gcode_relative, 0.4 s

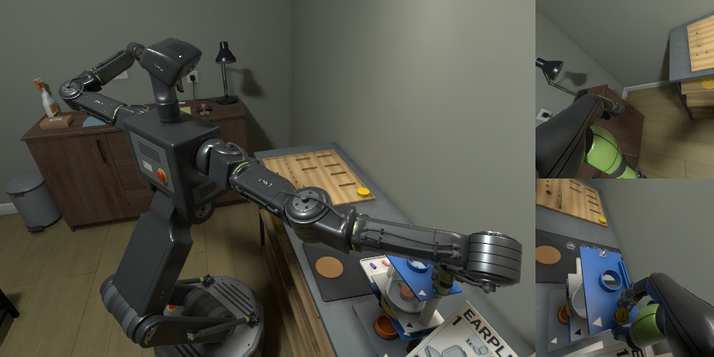R 118 -771 277, 0 3 -100, 96 27 1, 25, tips 15 27 125, 24 67 126, 7 67 126, -10 40 66, -21 39 60. L 312 482 386, 0 0 -100, -100 0 0, 96, tips 15 12 123, 21 -106 124, 4 -106 125, -13 -107 122, -28 -104 102. Base. Camera -415 -793 815, 61 57 -55, 67 -74 -3

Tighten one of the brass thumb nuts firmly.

T1 G91 G1 X-0.4 Y-0.1 Z0.2 A0.0 B0.8 C-22.8 S4.9
T1 M100 (thumb) 0.0 2.3 -0.9
T1 M100 (index) 0.3 -1.5 -0.6
T1 M100 (middle) 0.0 -1.6 -0.7
T2 G91 G1 X-0.4 Y0.0 Z0.2
